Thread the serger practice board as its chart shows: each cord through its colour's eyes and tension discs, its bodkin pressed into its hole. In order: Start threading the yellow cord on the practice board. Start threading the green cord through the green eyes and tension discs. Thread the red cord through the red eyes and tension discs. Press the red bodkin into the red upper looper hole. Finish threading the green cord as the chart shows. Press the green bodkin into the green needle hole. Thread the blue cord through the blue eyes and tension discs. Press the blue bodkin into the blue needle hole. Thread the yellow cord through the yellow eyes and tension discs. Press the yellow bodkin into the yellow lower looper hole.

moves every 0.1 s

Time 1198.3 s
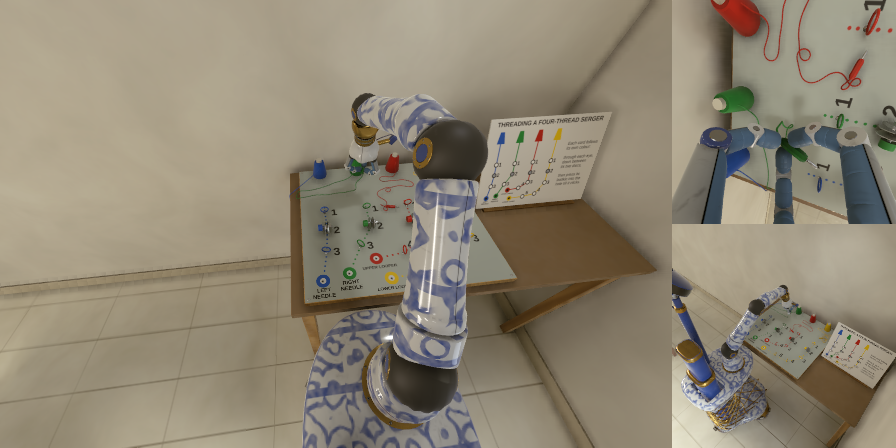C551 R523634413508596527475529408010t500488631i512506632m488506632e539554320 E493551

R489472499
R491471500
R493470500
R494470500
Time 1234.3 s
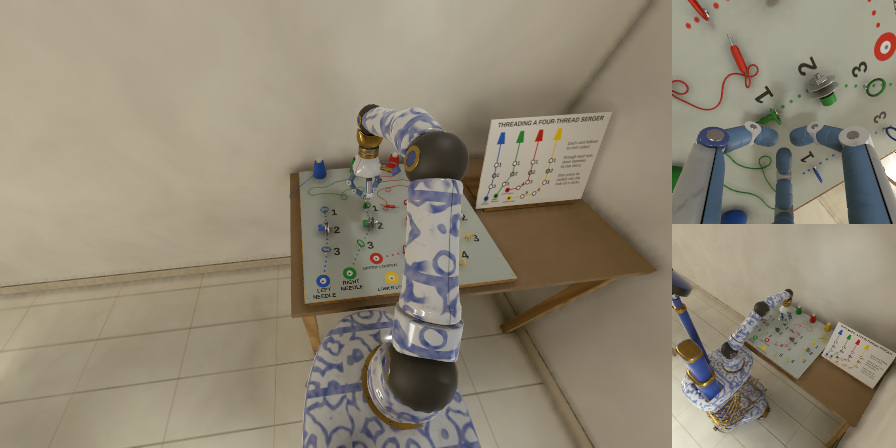C551 R525648393502598482418491443016t500484633i514508633m486508633e540563328 E493551

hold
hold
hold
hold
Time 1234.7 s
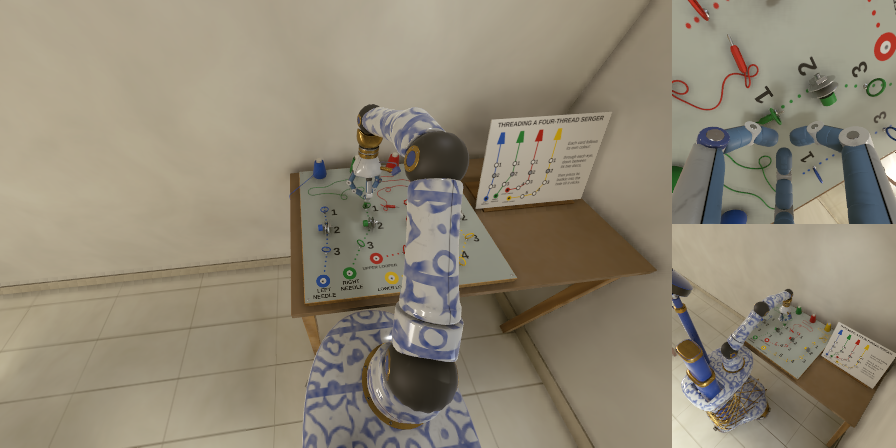C551 R525648393502598482418491443016t500484633i514508633m486508633e540563328 E493551

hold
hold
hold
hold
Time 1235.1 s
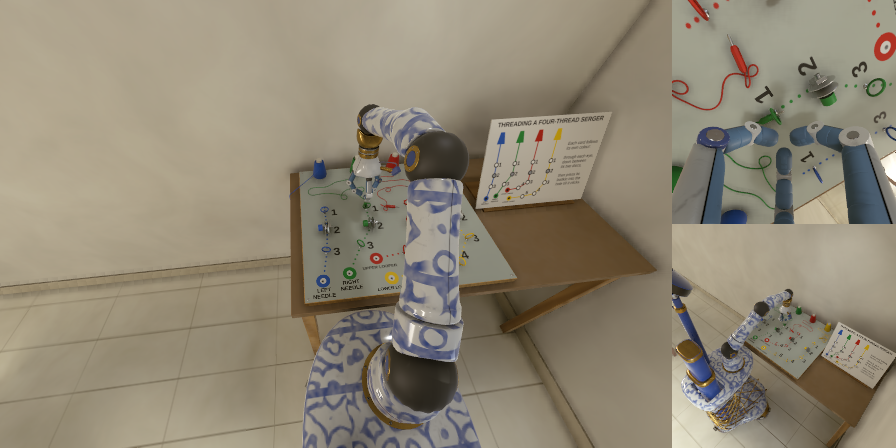C551 R525648393502598482418491443016t500484633i514508633m486508633e540563328 E493551

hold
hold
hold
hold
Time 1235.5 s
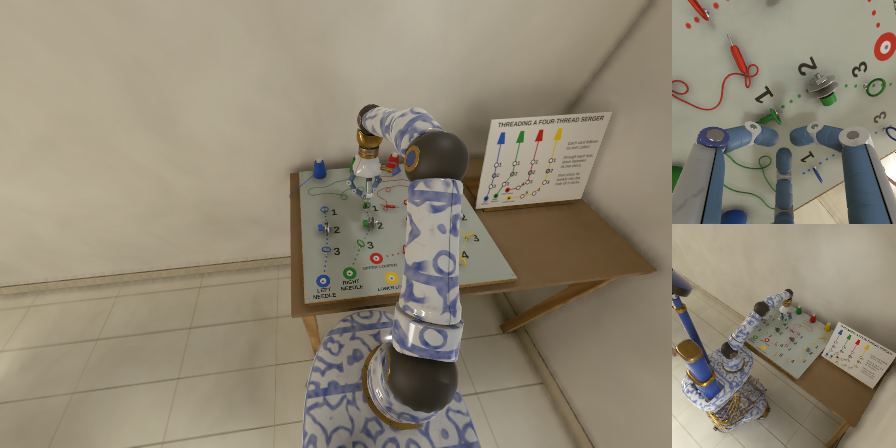C551 R525648393502598482418491443016t500484633i514508633m486508633e540563328 E493551

R502504497502500500500t500501500i499500500m501499500
R504509494503500500500
R504513493504499500500
R504515493503499500500
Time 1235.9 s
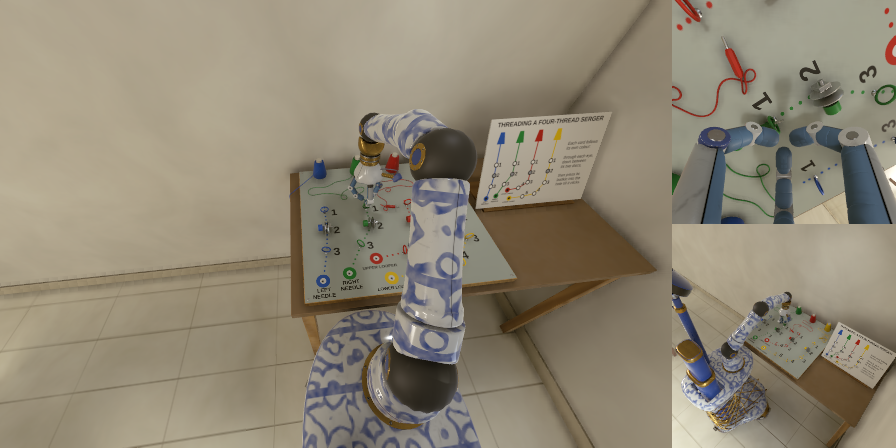C551 R526653391502599487419494442014t500485633i513508633m487507633e541561326 E493551

R504515493
R504515494501500501500
R503514496
R503511497
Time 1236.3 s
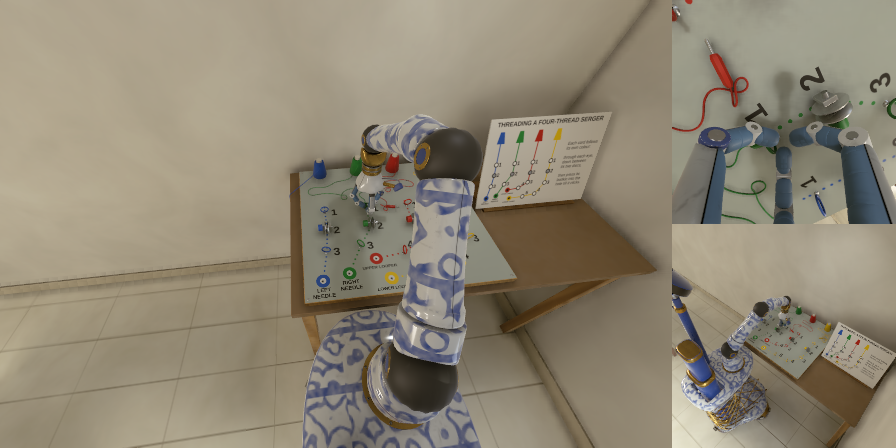C551 R528659389501599488419494442014t500485633i513508633m487507633e542561325 E493551

R502509499
R501506500
hold
R499501500
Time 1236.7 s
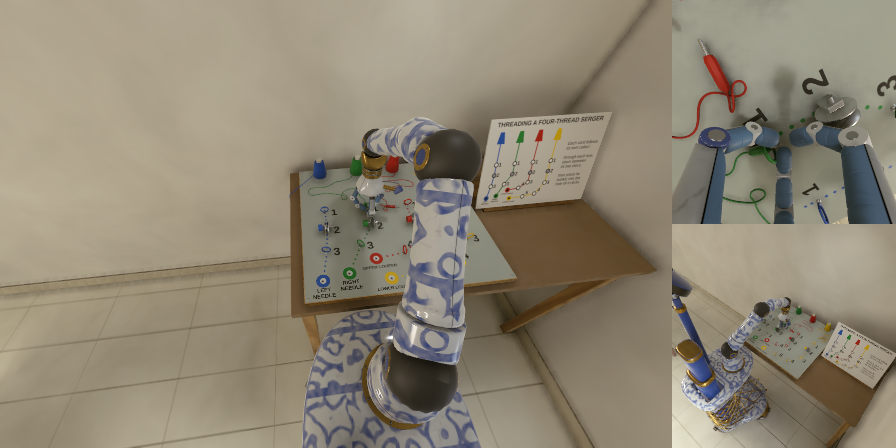C551 R528661389501599488419494442014t500485633i513508633m487507633e543561326 E493551

Rt500503500i497498500m503498500
R500500500t500505500i495497500m505497500
Rt500505500
Rt500505500i495497500m505497500
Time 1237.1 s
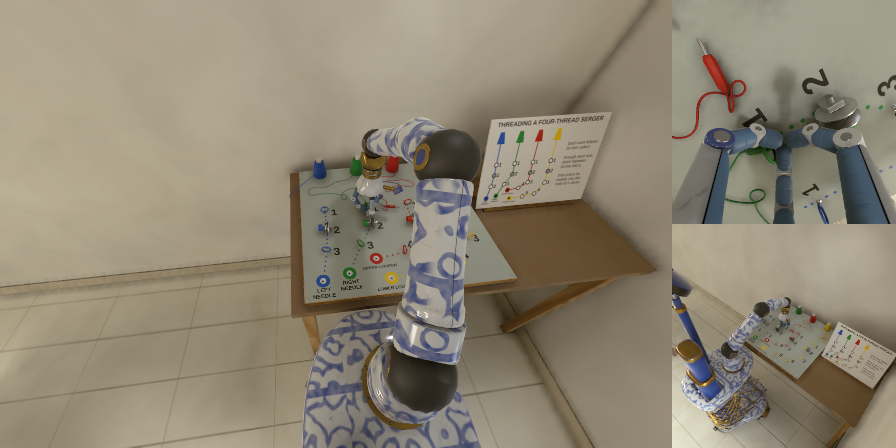C551 R528661389501599488419494442004t500490633i509505633m492505633e543561326 E493551

Rt500505499i495497499m505497499
Rt500505499i495497499
Rt500503498i497498497m503498497
Ri497498497m504498497
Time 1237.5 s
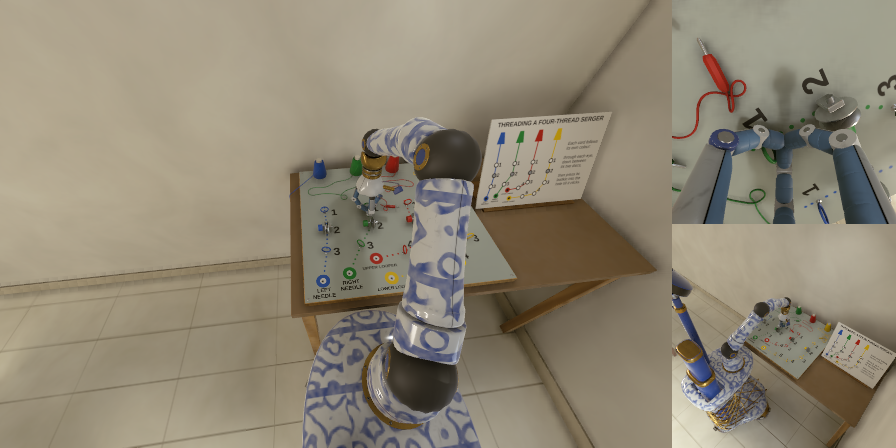C551 R528661389501599488419494442000t500492633i507504633m493504634e543561326 E493551

Rt500503498i496498497
hold
hold
hold
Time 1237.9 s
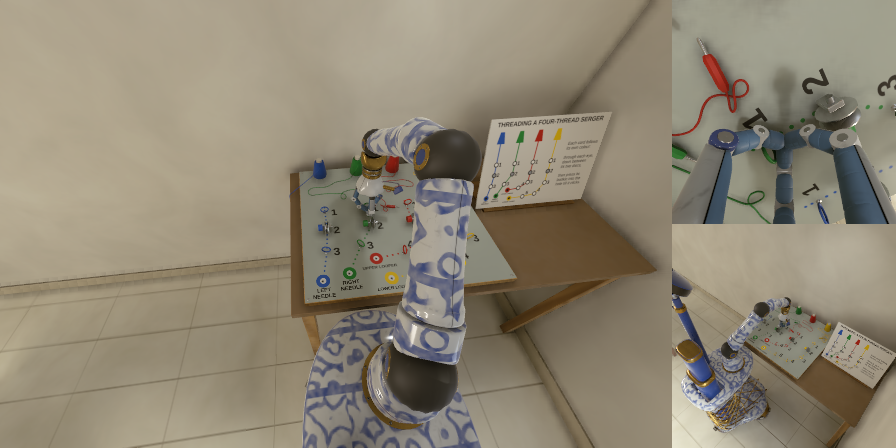C551 R528661389501599488419494442000t500493633i507504633m494504633e543561326 E493551

hold
hold
hold
hold
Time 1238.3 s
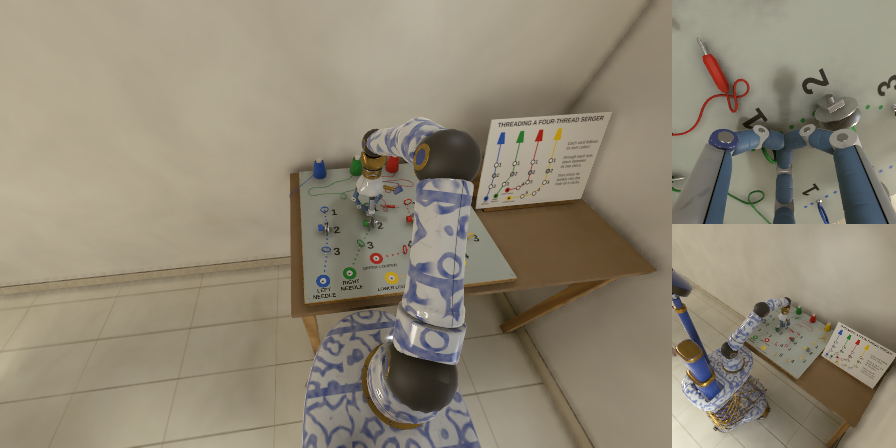C551 R528661389501599488419494442000t500493633i507504633m494504633e543561326 E493551

hold
hold
hold
hold
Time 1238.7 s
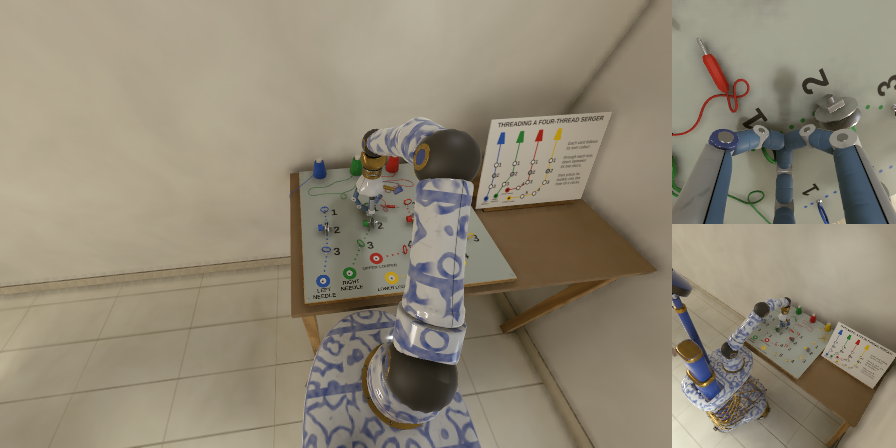C551 R528661389501599488419494442000t500493633i507504633m494504633e543561326 E493551

hold
hold
R500498500
R500490500t500501499i498499498m502498498
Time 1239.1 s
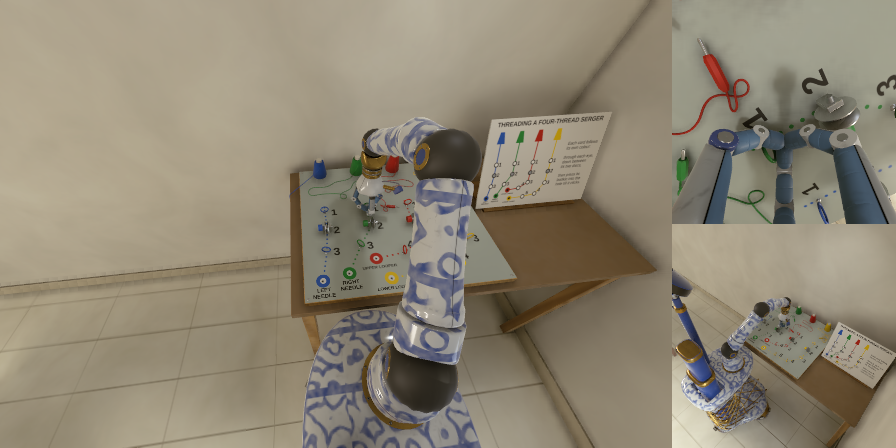C551 R528661389501599488419494442000t500493633i507504633m494504633e543561326 E493551

R500481500t500497499i502501499m498501499
R500477500t500492500i506504499m493503499
R500479500t500491500i507504500m492504500
R500487500
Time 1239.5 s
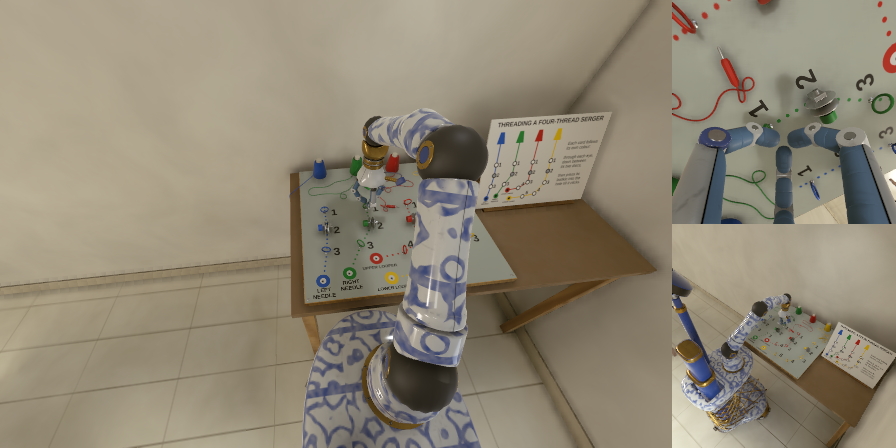C551 R528652389501599488419494442013t500485633i512507632m488507633e542558323 E493551

hold
hold
R500500500
hold
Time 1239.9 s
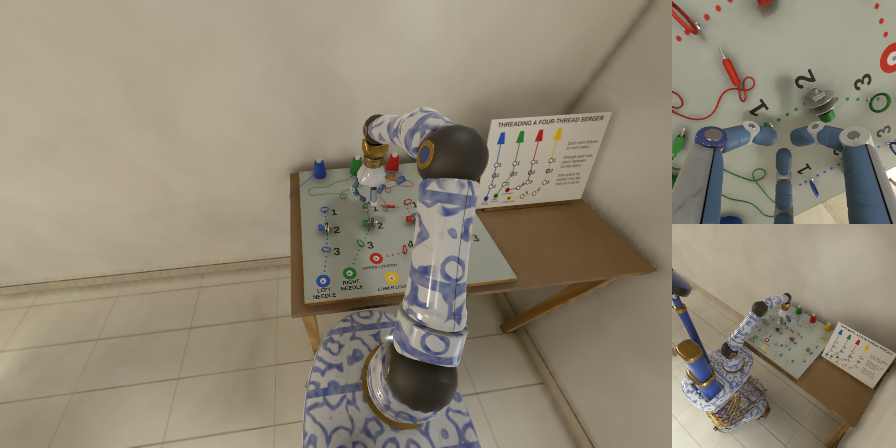C551 R528651389501599488419494442018t500483633i514508633m485508633e542558323 E493551

hold
hold
hold
hold
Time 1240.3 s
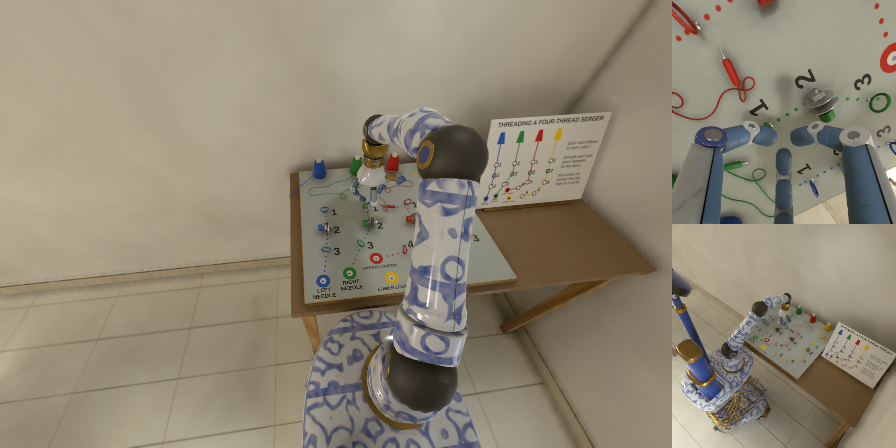C551 R528651389501599488419494442018t500483633i514508633m485508633e542558323 E493551

hold
hold
hold
R500495500501500500500
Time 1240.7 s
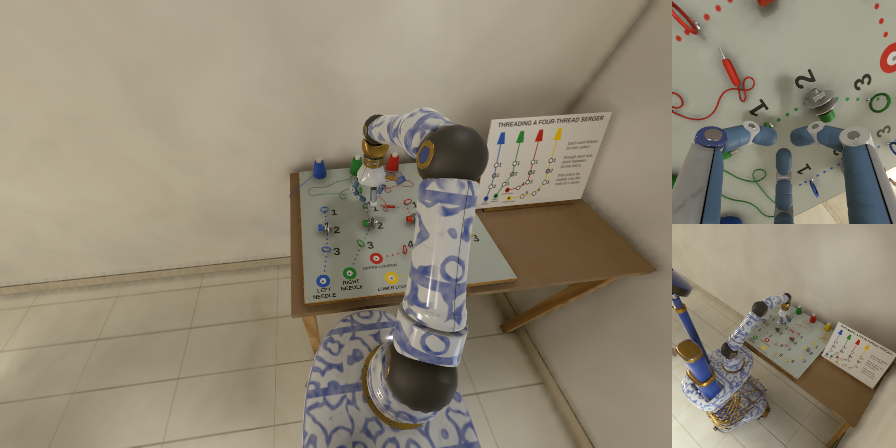C551 R528651389501599488419494442018t500483633i514508633m485508633e542558323 E493551

R500491500502500500500
R500497499507500500500
R500506499511500501500
R501506499508500501500
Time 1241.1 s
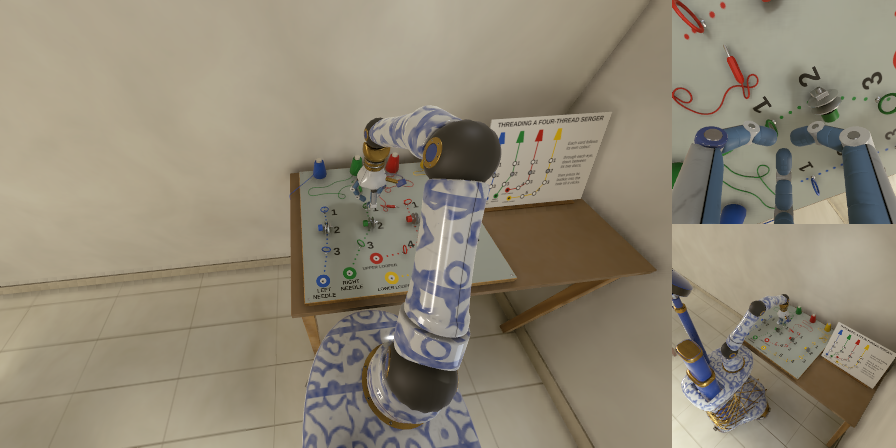C551 R528651389500600499419499441018t500483633i514508633m485508633e543554319 E493551

hold
hold
hold
hold
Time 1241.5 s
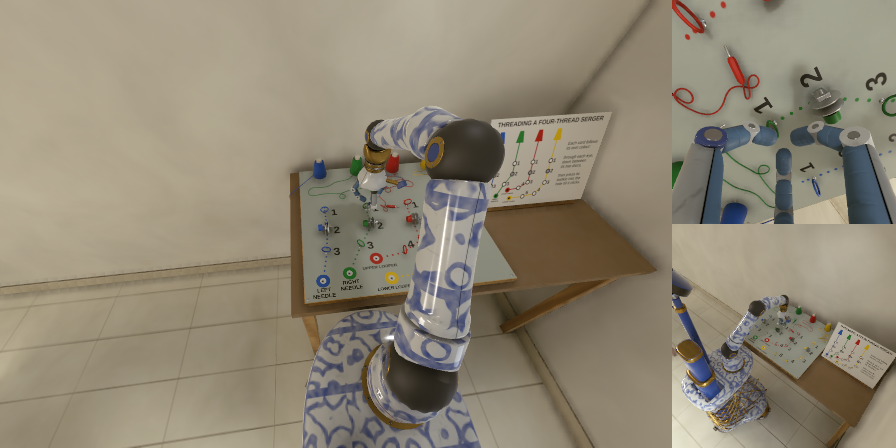C551 R528651389500600500419500442018t500483633i514508633m485508633e543553318 E493551

hold
hold
hold
hold
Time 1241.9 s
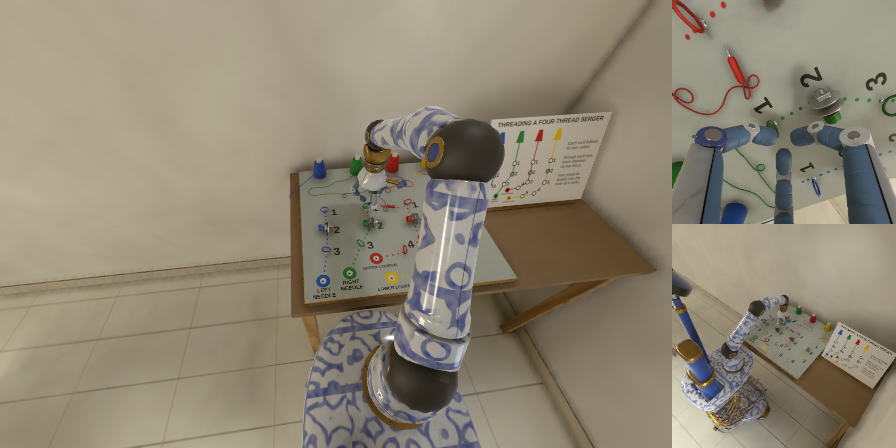C551 R528651389500600500419500442018t500483633i514508633m485508633e543553318 E493551

hold
hold
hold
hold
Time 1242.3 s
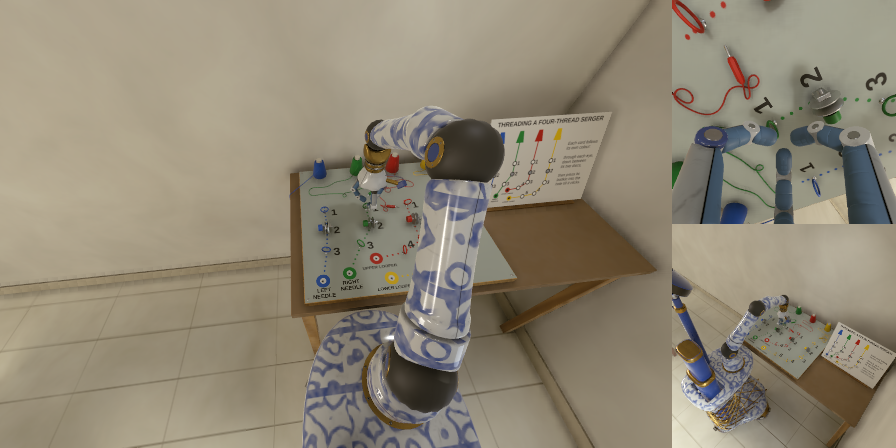C551 R528651389500600500419500442018t500483633i514508633m485508633e543553318 E493551

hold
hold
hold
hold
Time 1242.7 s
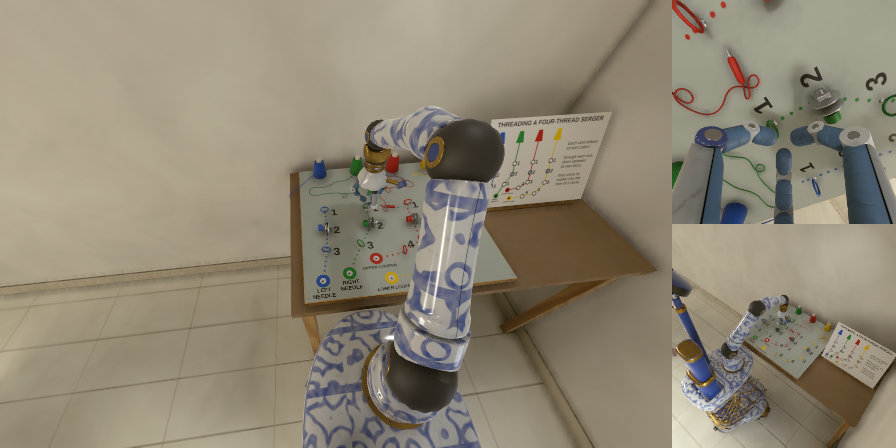C551 R528651389500600500419500442018t500483633i514508633m485508633e543553318 E493551

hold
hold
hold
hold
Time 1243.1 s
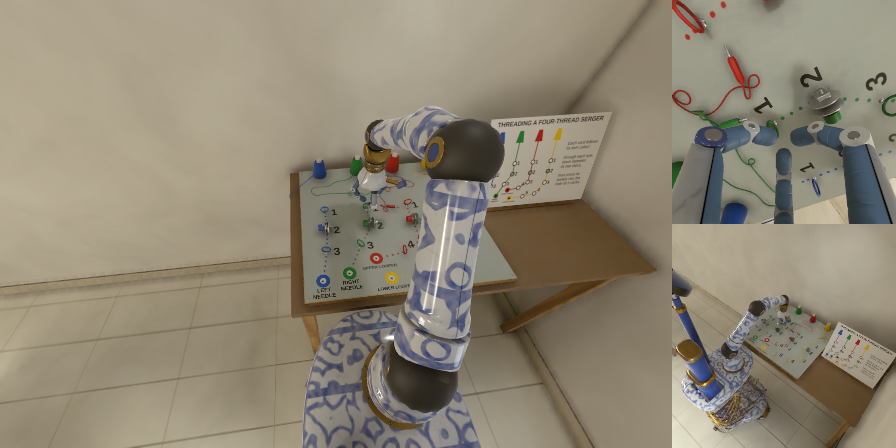C551 R528651389500600500419500442018t500483633i514508633m485508633e543553318 E493551

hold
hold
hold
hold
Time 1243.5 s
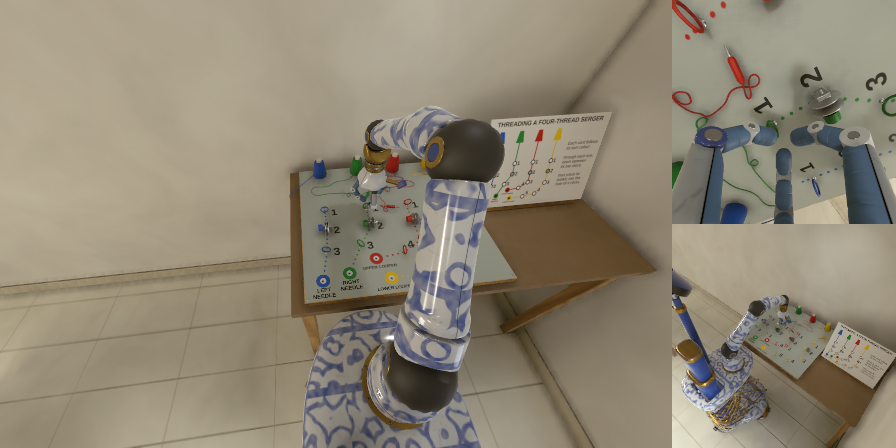C551 R528651389500600500419500442018t500483633i514508633m485508633e543553318 E493551

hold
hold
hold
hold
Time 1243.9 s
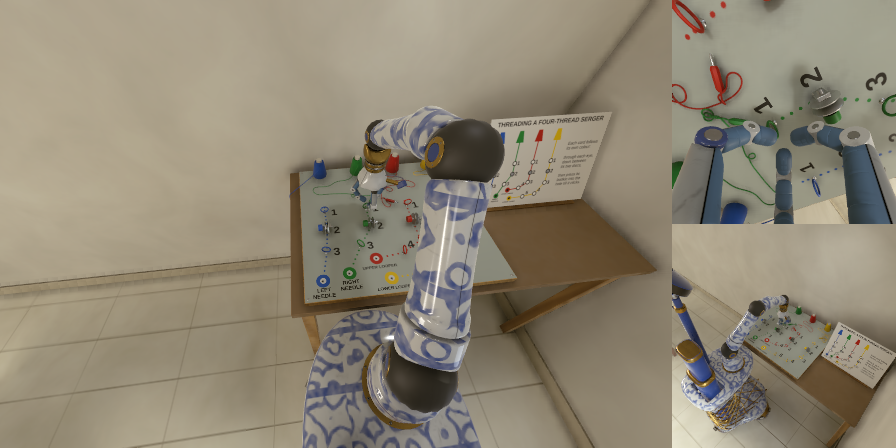C551 R528651389500600500419500442018t500483633i514508633m485508633e543553318 E493551

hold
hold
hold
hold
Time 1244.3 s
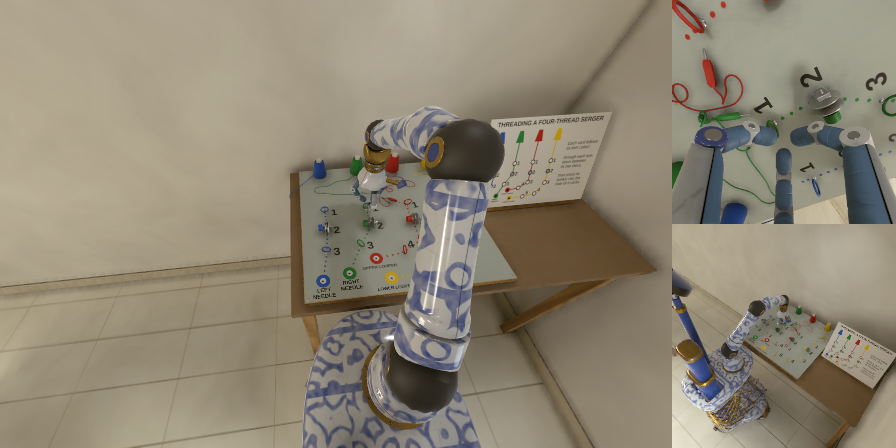C551 R528651389500600500419500442018t500483633i514508633m485508633e543553318 E493551

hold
R507510516
R514519532
R517524538
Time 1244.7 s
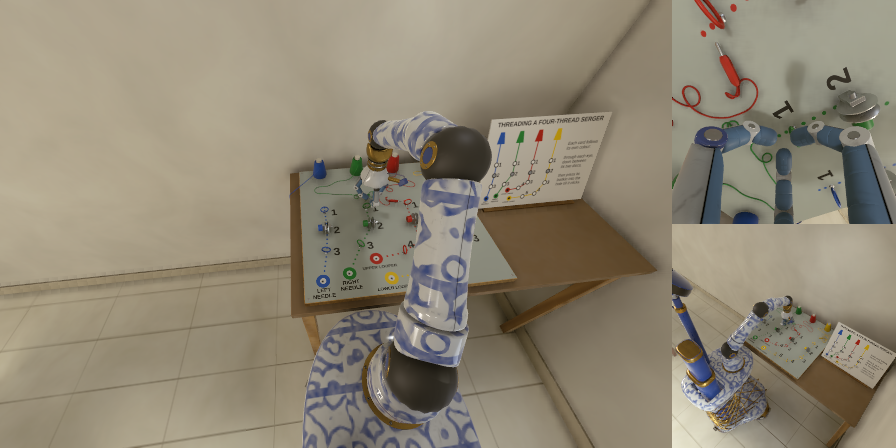C551 R532657397500600499419500441018t500483633i514508633m485508633e544559323 E493551

R515522534
R510518521
R504512508
R501505501
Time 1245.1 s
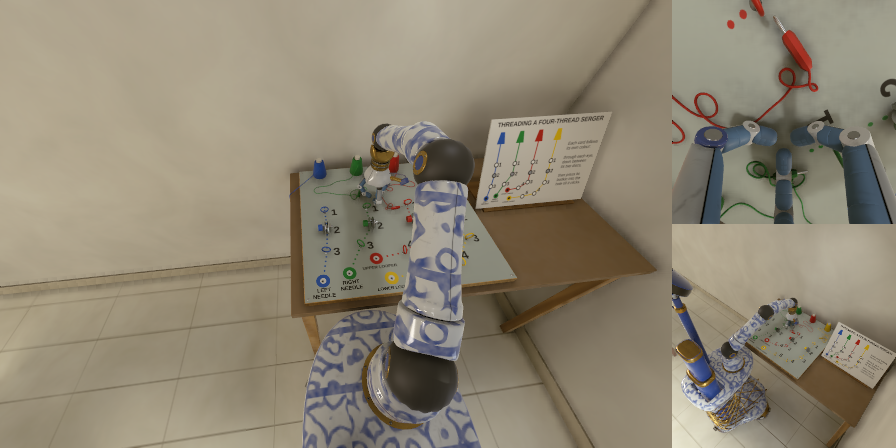C551 R536663405500600499419500441018t500483633i514508633m485508633e545569332 E493551

hold
hold
hold
hold
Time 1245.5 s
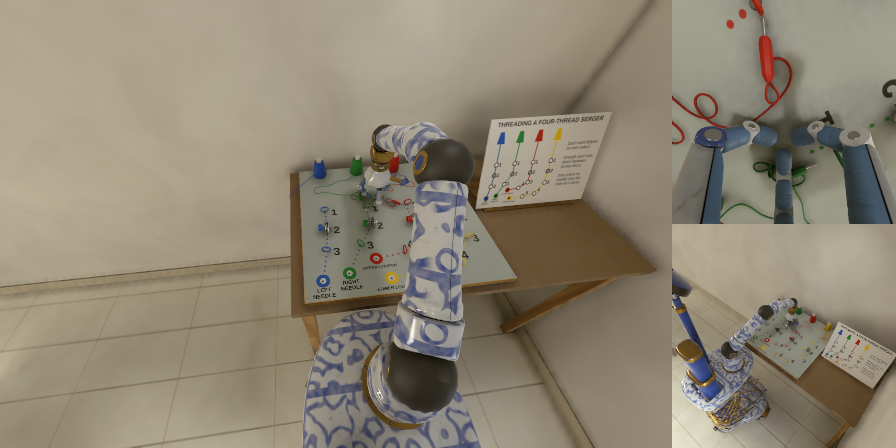C551 R536664405500600500419500441018t500483633i514508633m485508633e545569331 E493551

hold
R500490500
R500482500
R500486499
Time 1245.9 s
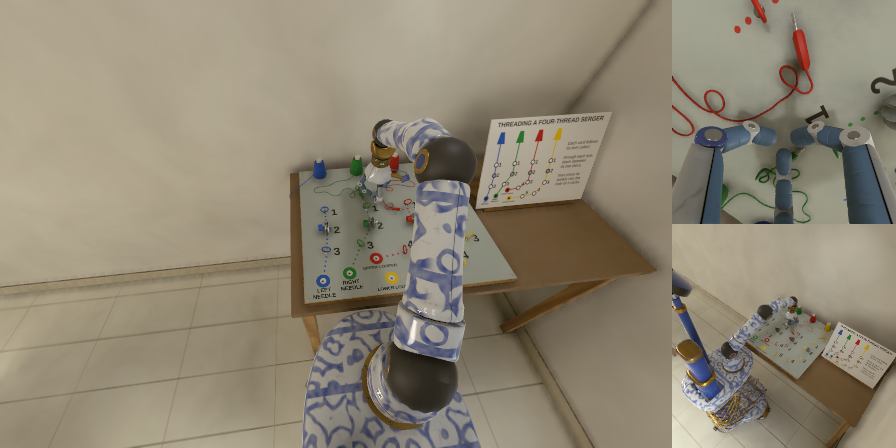C551 R536659405500600500419500441018t500483633i514508633m485508633e545567330 E493551

hold
hold
hold
hold
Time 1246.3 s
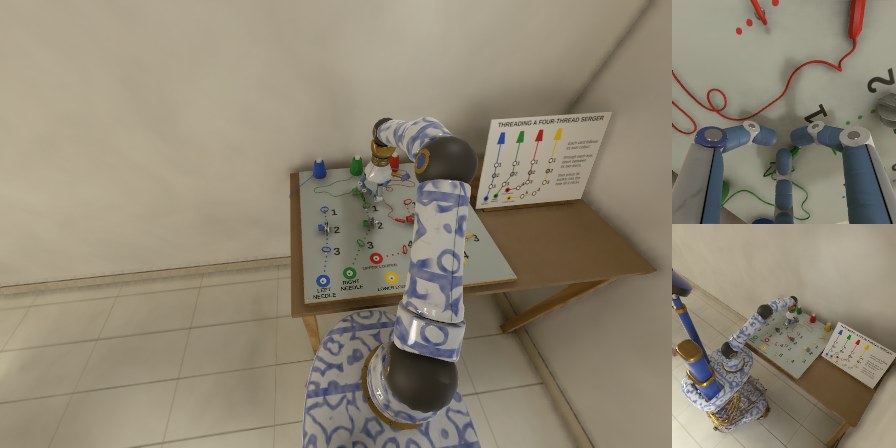C551 R536659405500600500419500441018t500483633i514508633m485508633e545567330 E493551

hold
hold
hold
hold
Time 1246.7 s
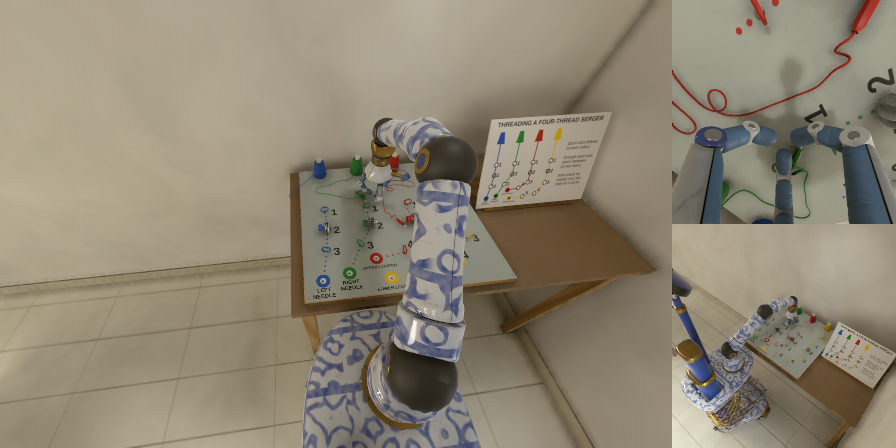C551 R536659405500600500419500441018t500483633i514508633m485508633e545567330 E493551

R490503503500507500500
R481505506500515500500
R477506507500517500500
R479507506500516500500
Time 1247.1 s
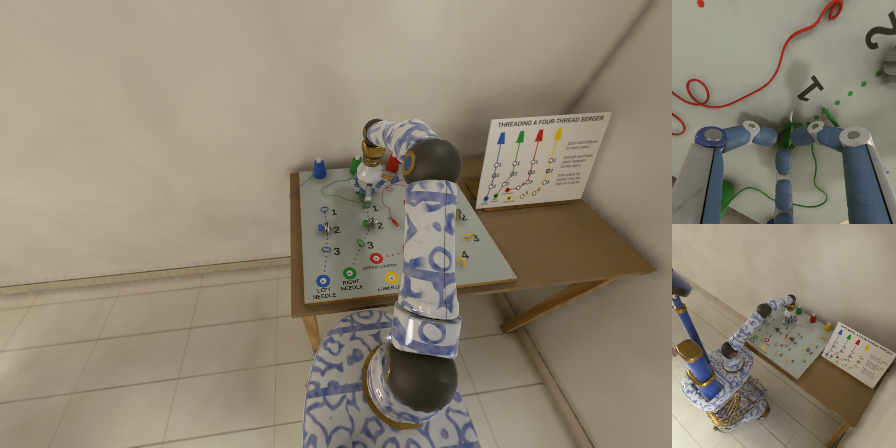C551 R528661408500600500409500459018t500483633i514508633m485508633e541569332 E493551

R487508504500510500500
R496508501
R500505500
hold
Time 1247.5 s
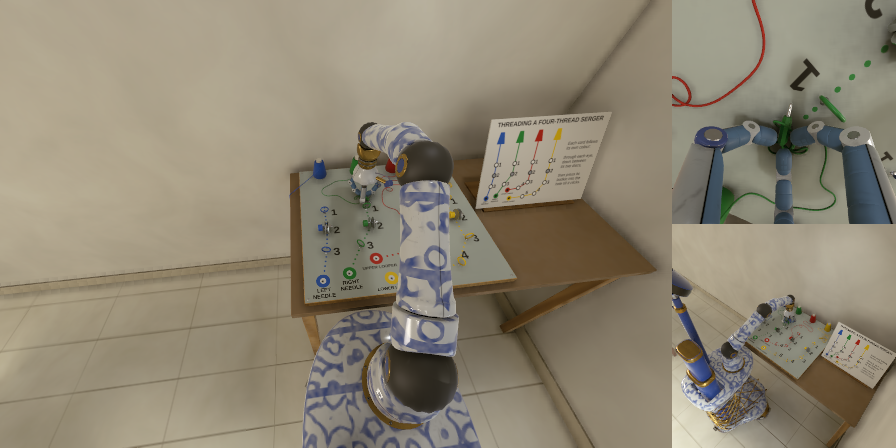C551 R526664408500600500406500465018t500483633i514508633m485508633e539571334 E493551

hold
hold
hold
hold
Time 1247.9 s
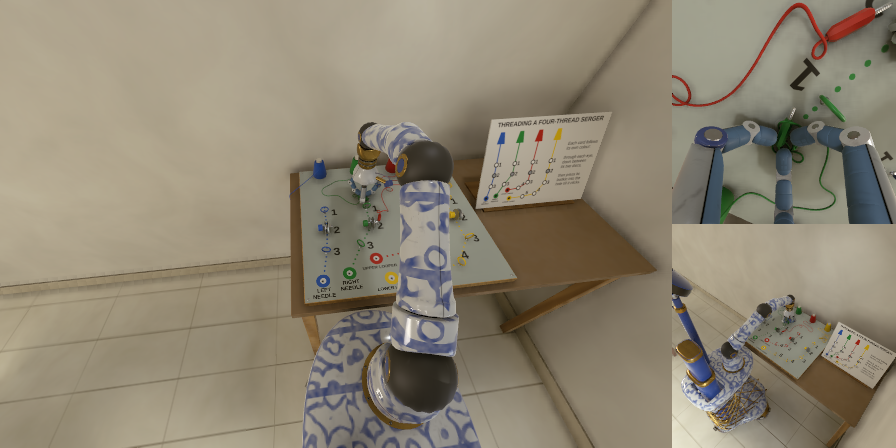C551 R526664408500600500407500464018t500483633i514508633m485508633e539571334 E493551

R500490500
R500482500
R500486499
R500495500
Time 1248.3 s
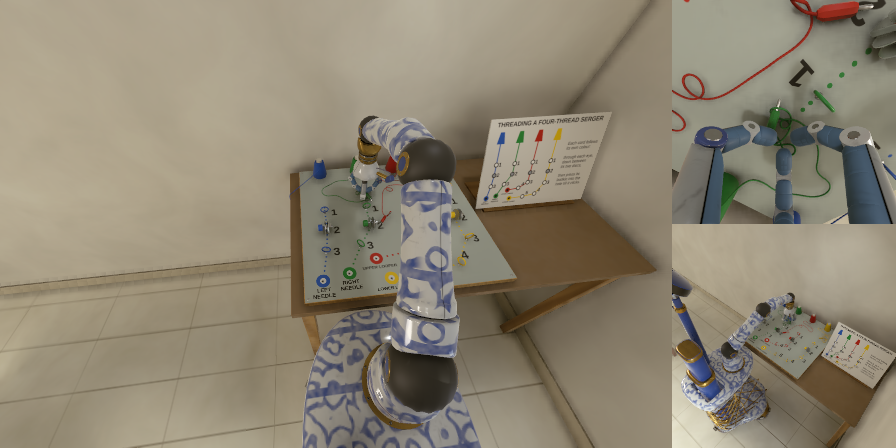C551 R526658408500600500407500464018t500483633i514508633m485508633e538569333 E493551

hold
hold
hold
hold
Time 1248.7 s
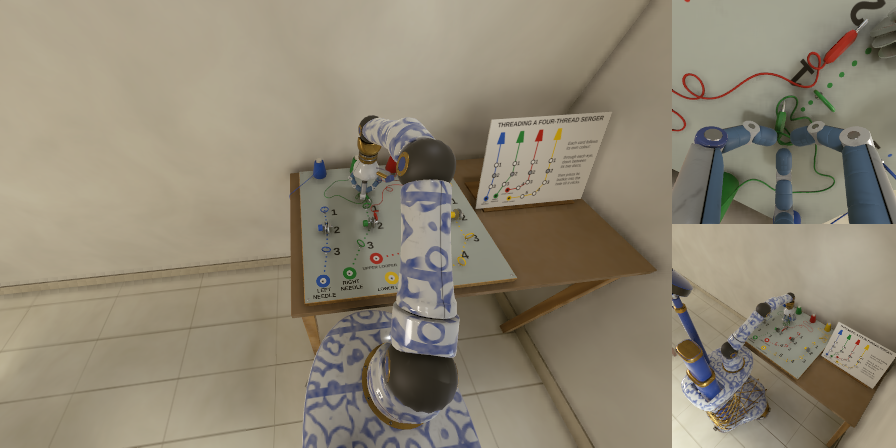C551 R526659408500600500407500464018t500483633i514508633m485508633e538569333 E493551

hold
R503503499500508500500
R506506498500515500500
R507506498500517500500
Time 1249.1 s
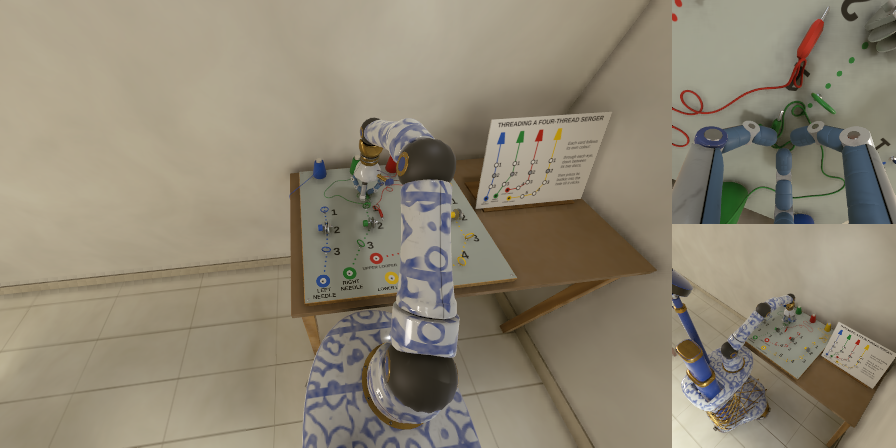C551 R527660408500600500402500478018t500483633i514508633m485508633e538569333 E493551

R506506498500516500500
R504508499500510500500
R501508500
R500505500
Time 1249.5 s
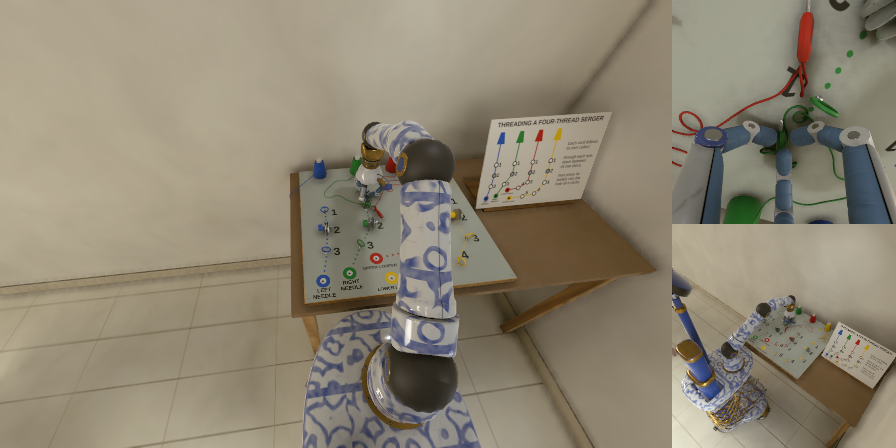C551 R529663408500600500400500490017t500483633i514508633m486508631e538570333 E493551

Rm499501501
hold
Rm498502503
hold
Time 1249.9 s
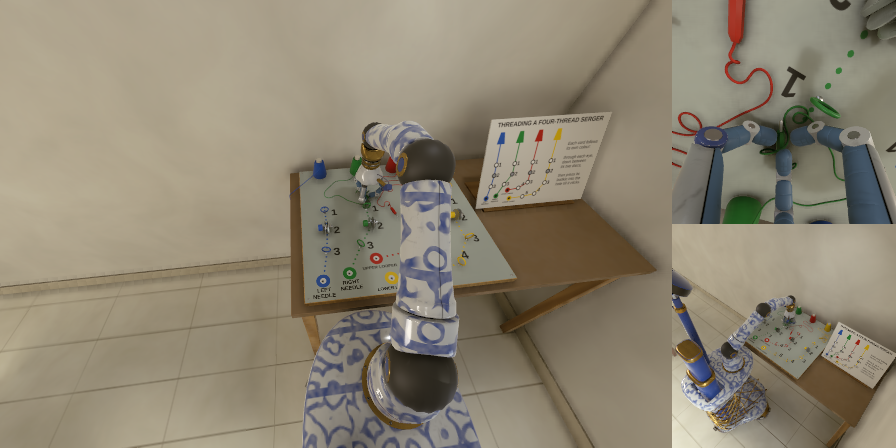C551 R529663408500600500400500490017t500483633i514508633m487508630e538570333 E493551

Rm497502504
hold
Rm497503504
hold
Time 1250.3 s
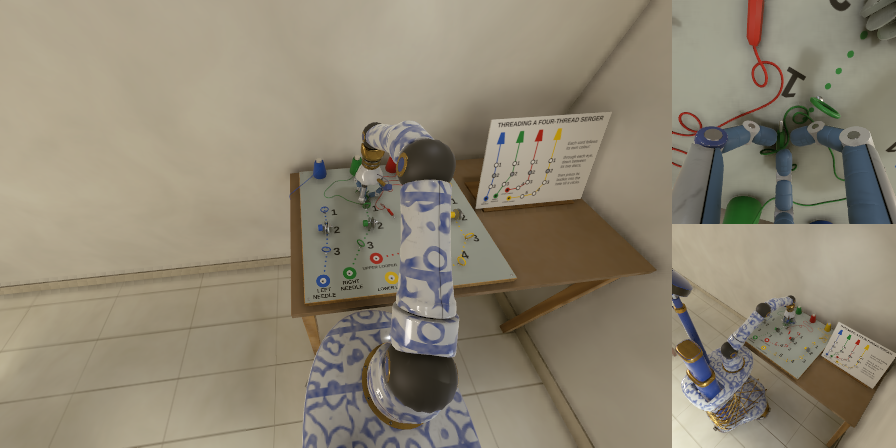C551 R529663408500600500400500490017t500483633i514508633m486508631e538570333 E493551

Rm496503505
hold
R501501500
R500500500
